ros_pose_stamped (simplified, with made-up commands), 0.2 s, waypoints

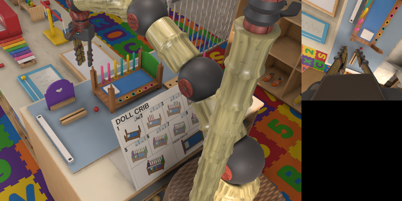R 813 91 233, 0 0 -100, -84 -54 0, 30. Base. Camera -199 460 1037, 58 -42 -70, -54 -84 5
pose: {position: {x: 0.8131, y: 0.0906, z: 0.2326}, orientation: {x: 0.879, y: -0.477, z: 0.003, w: 0.000}}
gripper: {position: 0.0303}
base: {forward: 0.0000, left: 0.0000, turn_left: 0.000}

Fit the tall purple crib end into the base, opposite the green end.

pose: {position: {x: 0.8204, y: 0.1356, z: 0.2261}, orientation: {x: 0.841, y: -0.541, z: 0.004, w: -0.001}}
